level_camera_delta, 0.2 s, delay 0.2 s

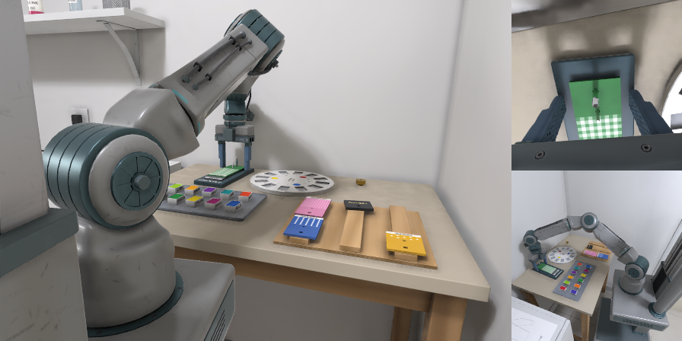R -61 227 1018, 0 100 -2, 91 -1 -41, 72. Base. Camera 255, 0 23 97, 100 -1 0

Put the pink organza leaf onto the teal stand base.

R500490500500500500500 B500500500
